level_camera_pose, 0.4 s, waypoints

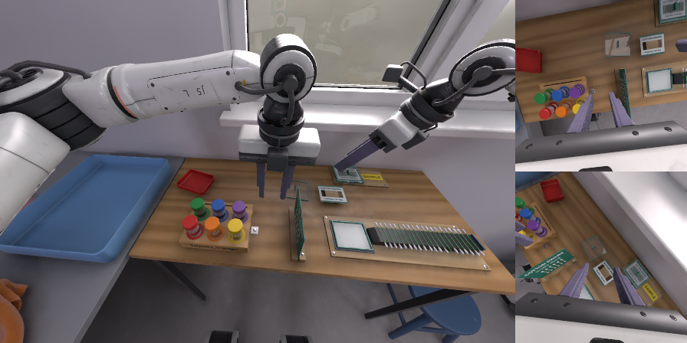R 239 297 347, -29 91 31, 74 1 67, 59. L 35 314 255, 0 100 8, 100 1 -10, 38. Base. Camera 487, 0 70 72, 100 0 0
R560574337471591531574501567059 L509579314500600508600501490038 B500500500

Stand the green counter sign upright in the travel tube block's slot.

R567579340472591531575500566059 L525581309501600508599500490038
